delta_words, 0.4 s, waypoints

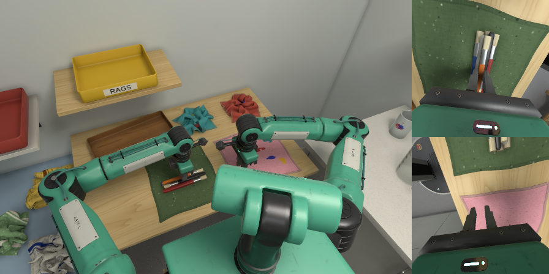R 139 835 603, -1 100 0, -38 -1 92, 21. L -82 877 590, -1 100 0, 39 0 -92, 12. Base. Camera 921, 0 74 67, 100 -1 0

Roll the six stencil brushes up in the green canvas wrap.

R right 0 tipaway 0 L right 0 open 15 B500500500
